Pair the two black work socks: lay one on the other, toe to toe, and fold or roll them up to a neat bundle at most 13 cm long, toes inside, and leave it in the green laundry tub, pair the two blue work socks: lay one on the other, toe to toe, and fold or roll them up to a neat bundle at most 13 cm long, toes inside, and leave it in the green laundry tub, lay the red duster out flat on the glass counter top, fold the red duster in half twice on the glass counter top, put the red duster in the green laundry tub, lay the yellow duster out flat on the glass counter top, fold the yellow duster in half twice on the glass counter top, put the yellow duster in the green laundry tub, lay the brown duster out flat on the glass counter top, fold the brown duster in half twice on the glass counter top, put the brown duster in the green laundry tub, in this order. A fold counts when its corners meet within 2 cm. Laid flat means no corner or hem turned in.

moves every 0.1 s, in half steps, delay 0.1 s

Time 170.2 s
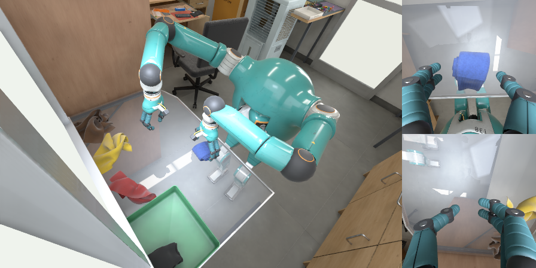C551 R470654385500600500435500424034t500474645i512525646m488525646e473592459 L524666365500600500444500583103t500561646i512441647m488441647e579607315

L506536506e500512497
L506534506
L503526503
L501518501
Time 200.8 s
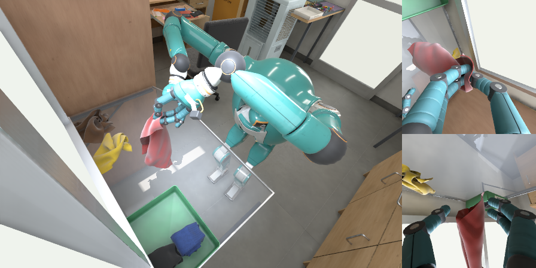C551 R483644379484567427598500479069t500456645i512543646m488542646e480599495 L481599343427567488435426485000t500502645i512495647m488495647e586586317

hold
hold
hold
hold
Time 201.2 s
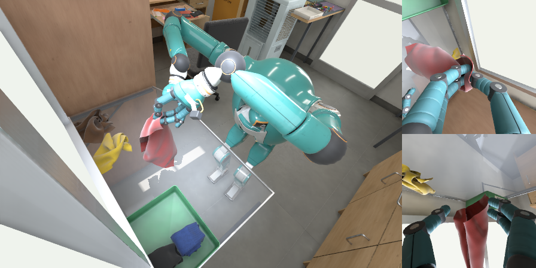C551 R483644379484567427598500479069t500456645i512543646m488542646e480599495 L481599343427567488435426485000t500502645i512495647m488495647e586586317

hold
hold
hold
hold
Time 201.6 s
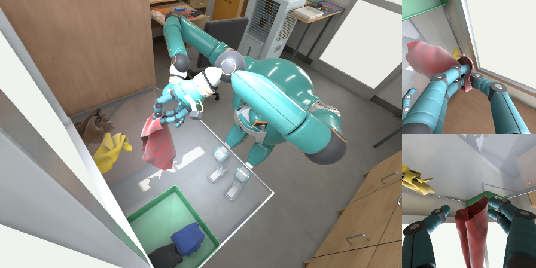C551 R483644379484567427598500479069t500456645i512543646m488542646e480599495 L481599343427567488435426485000t500502645i512495647m488495647e586586317

hold
hold
hold
hold
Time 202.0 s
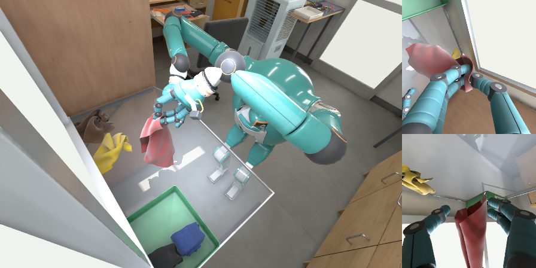C551 R483644379484567427598500479069t500456645i512543646m488542646e480599495 L481599343427567488435426485000t500502645i512495647m488495647e586586317

hold
hold
hold
hold
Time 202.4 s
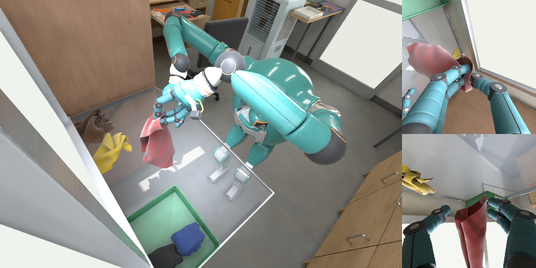C551 R483644379484567427598500479069t500456645i512543646m488542646e480599495 L481599343427567488435426485000t500502645i512495647m488495647e586586317

hold
hold
hold
hold
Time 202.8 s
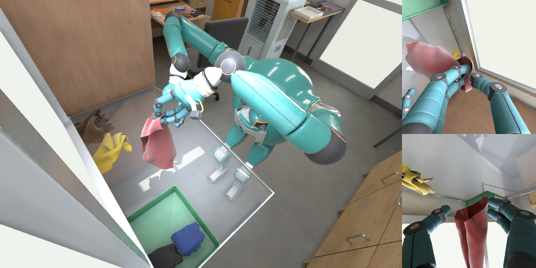C551 R483644379484567427598500479069t500456645i512543646m488542646e480599495 L481599343427567488435426485000t500502645i512495647m488495647e586586317

hold
hold
hold
hold
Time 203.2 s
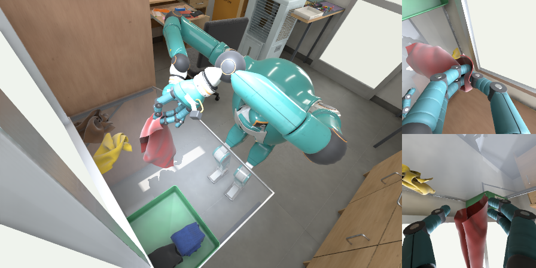C551 R483644379484567427598500479069t500456645i512543646m488542646e480599495 L481599343427567488435426485000t500502645i512495647m488495647e586586317

hold
hold
hold
hold
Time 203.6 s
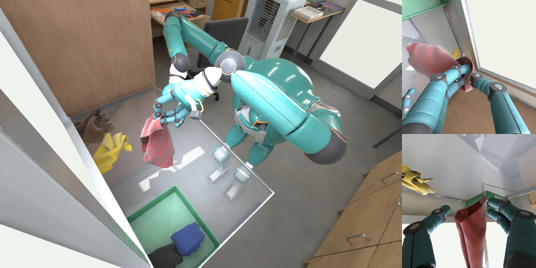C551 R483644379484567427598500479069t500456645i512543646m488542646e480599495 L481599343427567488435426485000t500502645i512495647m488495647e586586317

hold
hold
hold
hold
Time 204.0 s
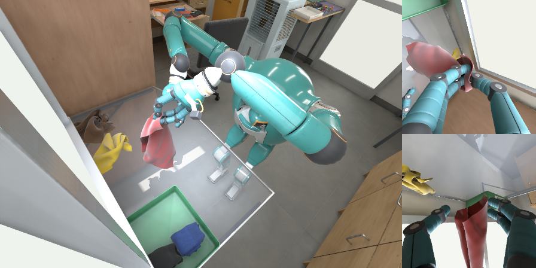C551 R483644379484567427598500479069t500456645i512543646m488542646e480599495 L481599343427567488435426485000t500502645i512495647m488495647e586586317

hold
hold
hold
hold
hold
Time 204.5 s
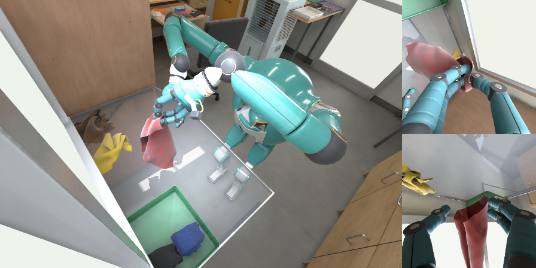C551 R483644379484567427598500479069t500456645i512543646m488542646e480599495 L481599343427567488435426485000t500502645i512495647m488495647e586586317

hold
hold
hold
hold
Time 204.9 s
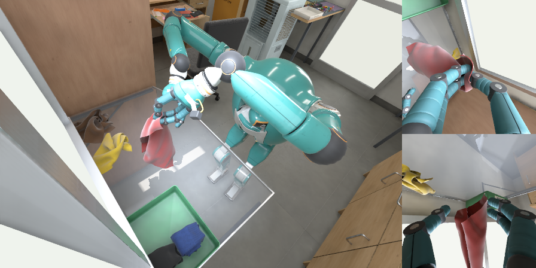C551 R483644379484567427598500479069t500456645i512543646m488542646e480599495 L481599343427567488435426485000t500502645i512495647m488495647e586586317

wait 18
R503496503500506489500t500505500i500495500m500495500 L503498500500502500500
R504492504499514476500 L506498500500506500500
R503490506497518472500t500505500i500495500m500495500 L508496500500508500500
R503490506497516472500t500505500i500495500m500495500 L511496500500508500500
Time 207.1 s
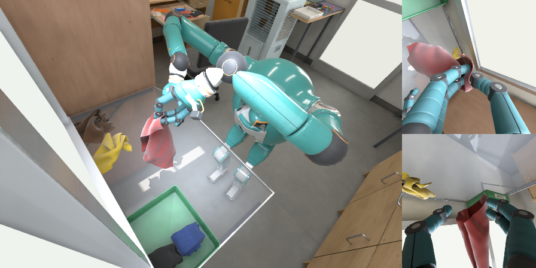C551 R484643380487568428595487471061t500461645i512538646m488538646e481599496 L482599343427567490434426487000t500502645i512495647m488495647e587587316

R504490507499516473500t500505500i500495500m500495500 L513494501499510501500
R504490507499516473500t500503499i500498500m500498500 L513494501500512500500
R503490506497516472500t500510498i500493499m500493499 L514494500500512500500
R503490506497516472500t500503500i500498500m500498500 L514492500500512500500
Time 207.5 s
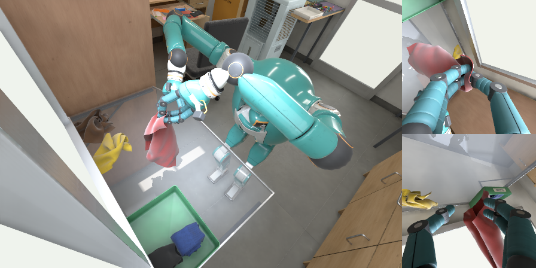C551 R485641381492569428587470462052t500465645i512535646m488534646e481599497 L485598343426567495433426492000t500502645i512495647m488495647e589587314

R503490506499518473500t500508499i500494499m500494499 L516492501500514500500
R504490507499518473500t500496501i500502501m500502501 L516492501500514500500
R504492507497516472500i500502501 L517492500500514500500e518498490
R503492506497516472500 L517492500500516500500
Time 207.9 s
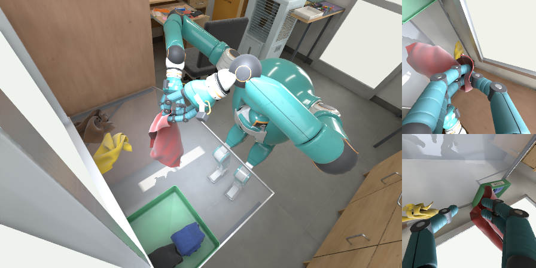C551 R486639383497569427573452452045t500469645i512531646m488531646e483599499 L488596343426567502433426499000t500502645i512495647m488495647e592589312

R503492506499516473500 L518492501500516500500
R503490506499516473500 L518492501500516500500
R504490507497516472500 L518492501500518500500
R504492507496516473500 L521492501500518500500
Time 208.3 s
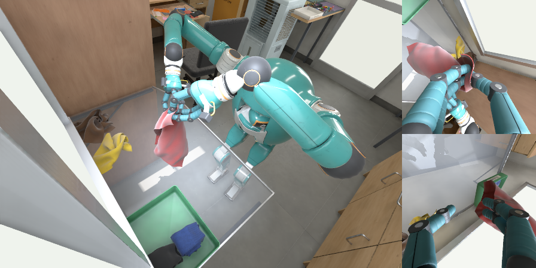C551 R487637384503567426553436445050t500466645i512533647m488533647e484599502 L492594344427567512434426508000t500502645i512495647m488495647e596590309

R503492506499516473500 L521492501500518500500
R504490507499516473500 L520490503500520500500
R504490507497516472500 L520490500501518499500
R504492507497516472500 L521490501500518500500
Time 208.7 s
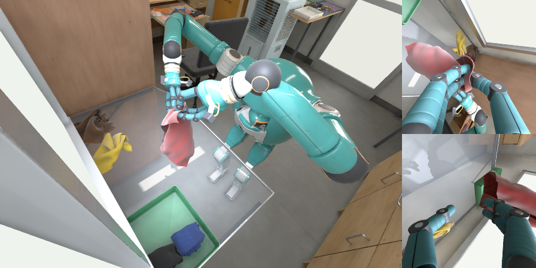C551 R487635385507565424535427441050t500466645i512533647m488533647e485599504 L496593344429567521435426516000t500501645i512495647m488495647e598591308

R504492504499516473500 L521490501500518500500
R507492504499516473500 L520492500500518500500
R508492503501516473500 L520492500500520500500
R510490501506514472500 L520490503500520500500
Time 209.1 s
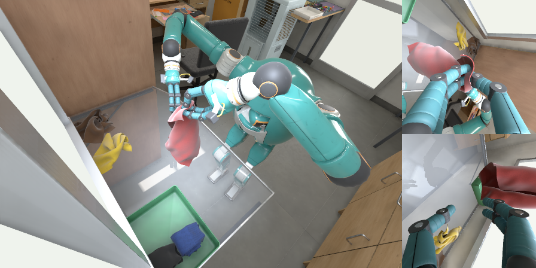C551 R489633386511562422508421439050t500466645i512533647m488533647e487600506 L501590345433567532438426526000t500502645i512495648m488495647e600593306

R511490500507514470500 L521490501500518500500
R513490501508514472500 L521490501500518500500
R516492501508514472500 L521492501501518499500
R514492500507514470500 L520490503501518499500
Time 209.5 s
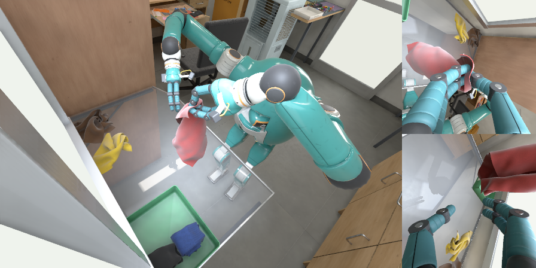C551 R491631387516563424488425435050t500466645i512533647m488533647e486599505 L506588345437567540442425533000t500501645i512495648m488495647e601594305

R513492499507512470500 L518492501500518500500
R514490500508512472500 L518490501500518500500
R514490500508514472500 L518492501500518500500
R514492500508514472500 L518492501500518500500
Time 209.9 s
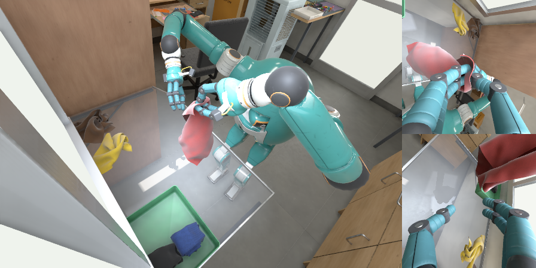C551 R495629387523563426463436433050t500466645i512533647m488533647e486599504 L511586346444567549447425541000t500501645i512495648m488495647e600595305

R514492500507514470500 L517492503500516500500
R514492500507514470500 L516492501500516500500
R514492500508512472500 L516492501500516500500
R514492500508512472500 L516492501500514500500
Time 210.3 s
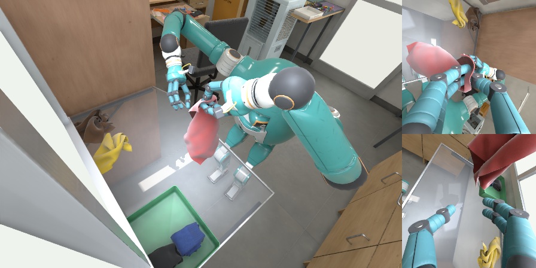C551 R498627387529562427445448434050t500466645i512533647m488533647e485599503 L514585347449567555452425546000t500501645i512495648m488495647e600595305

R514492500508514472500 L516494501499514499500
R513492501507514470500 L514494500499512499500
R513492501507514470500 L513494501500512500500
R514492500508514472500 L513494501500512500500
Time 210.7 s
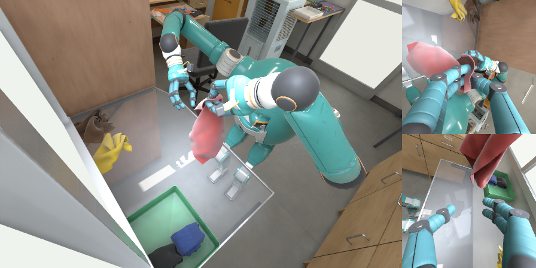C551 R501626387535559427430465438050t500466645i512533647m488533647e485599503 L517583347455567559456426551000t500501645i512495648m488495647e599595306

R516492499508514472500 L510494501500510500500
R514492500507512470500 L510494501500510500500
R513492501507514470500 L508496500500508500500
R511492500507514473500 L507498501500506500500
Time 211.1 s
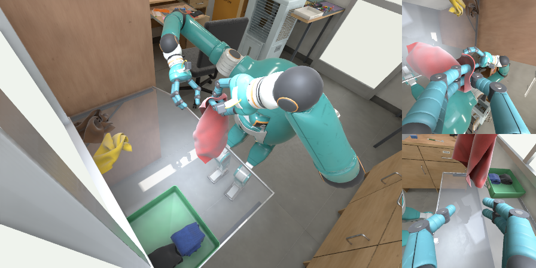C551 R504624387540555427418486444050t500466645i512533647m488533647e485599503 L520582347459567562460426554000t500501645i512495647m488495647e598595306

R508494500504508484500 L504498501500504500500
hold
hold
hold
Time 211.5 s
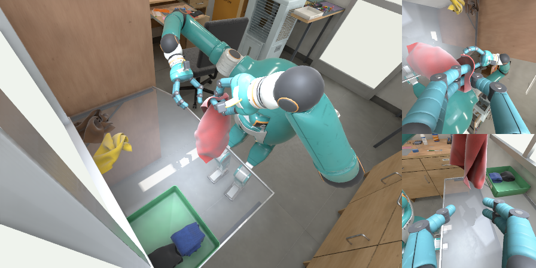C551 R506623387542553426415495448050t500466645i512533647m488533647e486599504 L520582347461567563462426555000t500501645i512495647m488495647e598595306

hold
hold
hold
hold
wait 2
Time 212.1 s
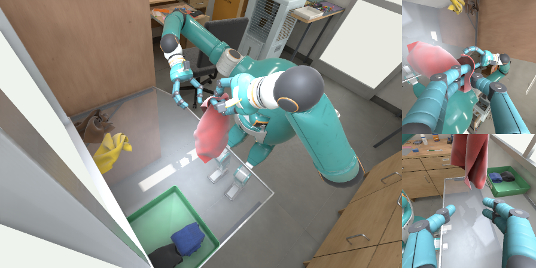C551 R506623387542553426415495448050t500466645i512533647m488533647e486599504 L520582347461567563462426555000t500501645i512495647m488495647e598595306

hold
hold
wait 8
R514500483496496504500t500505500i500495500m500495500
R528498466493492510500t500510500
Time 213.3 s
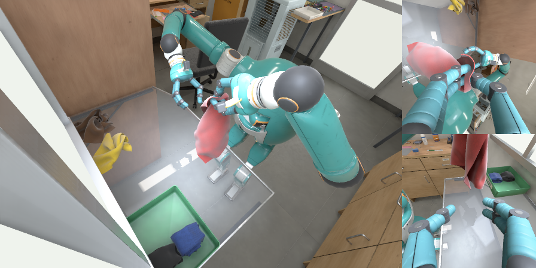C551 R507623386542553426415493447048t500467645i512532647m488532647e485599503 L520582348461567563462426555000t500501645i512495647m488495647e598594306

R535498459493490513500t500505500i500495500m500495500
R534496460492490514500t500505500i500495500m500495500
R531498460492490514500t500503500i500495500m500495500
R528502463493490513500t500503499i500498499m500498499
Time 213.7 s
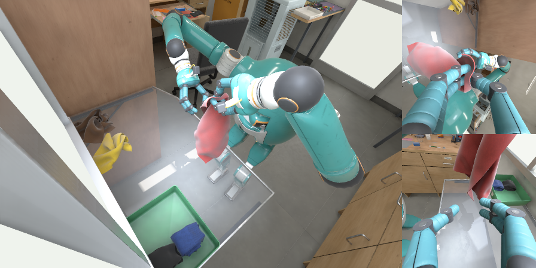C551 R514622377542553426421482442034t500475645i512525647m488526647e480597493 L520582347461567563462426555000t500501645i512495647m488495647e598594306

R524508467494494509500t500509497i500494498m500494498
R520510472t500502500i500498500m500498500
R517514474t500505499i500495499m500496499
R514516477t500496502i500501501m500501501
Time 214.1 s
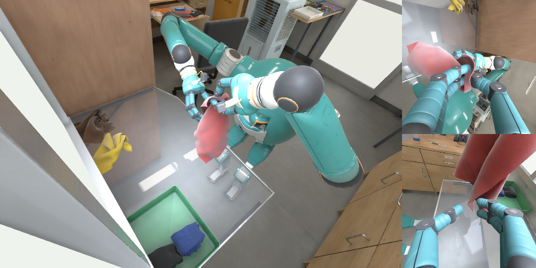C551 R518624371542553426423478440026t500479644i512522646m488522646e477597487 L520582347461567563462426555000t500501645i512495647m488495647e598594306

R513518476
R513518479
R508510486
hold
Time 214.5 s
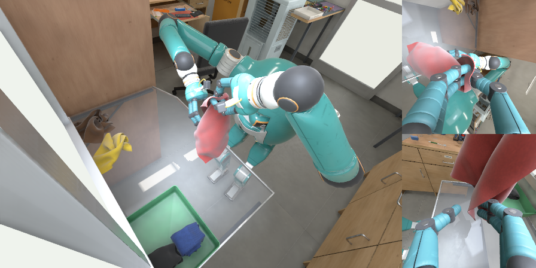C551 R521628366542553426423478440029t500476646i512522646m488523646e475597481 L520582347461567563462426555000t500501645i512495647m488495647e598594306

hold
hold
hold
hold
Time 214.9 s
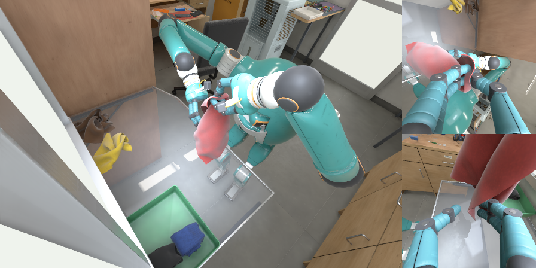C551 R521628366542553426423478440029t500476646i512522646m488523646e475597480 L520582347461567563462426555000t500501645i512495647m488495647e598594306

hold
hold
hold
hold
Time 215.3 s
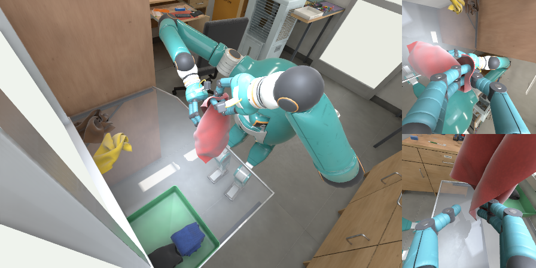C551 R521628366542553426423478440029t500476646i512522646m488523646e475597480 L520582347461567563462426555000t500501645i512495647m488495647e598595306

hold
hold
hold
hold
